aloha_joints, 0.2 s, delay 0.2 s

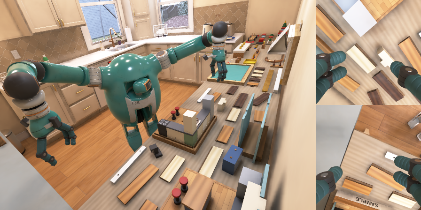R joints 126 76 -114 69 -60 91 47, 515 -417 279, 1 0 -100, -81 59 0, 68, tips 0 -43 146, 12 42 147, -12 42 147. L joints 93 90 -58 103 -70 106 -157, 403 363 279, -1 -1 -100, -96 27 0, 58, tips 0 38 145, 12 -37 146, -12 -37 146. Torso joints 479. Base. Camera 1028 -264 639, -80 33 -51, 45 88 -13
[1.631, 1.577, -1.021, 1.792, -1.225, 1.854, -2.748, 0.46, 0.000, 0.038, 0.145, 0.012, -0.037, 0.146, -0.012, -0.037, 0.146, 2.201, 1.322, -1.984, 1.200, -1.052, 1.594, 0.829, 0.54, 0.000, -0.043, 0.146, 0.012, 0.042, 0.147, -0.012, 0.042, 0.147, 0.479, 0.000, 0.000, 0.000]

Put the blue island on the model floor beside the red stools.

[1.631, 1.576, -1.021, 1.791, -1.226, 1.854, -2.748, 0.46, 0.000, 0.038, 0.145, 0.012, -0.037, 0.146, -0.012, -0.037, 0.147, 2.200, 1.321, -1.984, 1.198, -1.052, 1.594, 0.828, 0.54, 0.000, -0.044, 0.146, 0.012, 0.042, 0.147, -0.012, 0.042, 0.147, 0.478, 0.008, -0.014, 0.149]
